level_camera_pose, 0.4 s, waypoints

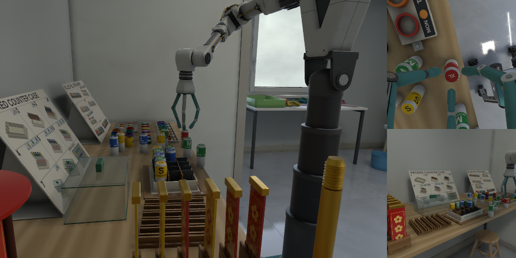R -32 252 1200, 0 100 -1, 82 0 -57, 40, tips 0 -26 199, 23 13 200, -23 13 200. Base. Camera 349, 0 21 98, 100 -2 0
R492563550500600499582500443040t500500500i500500500m500500500 B500500500

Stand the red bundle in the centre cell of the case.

R492569550500600499582500443041i501500500m499500500
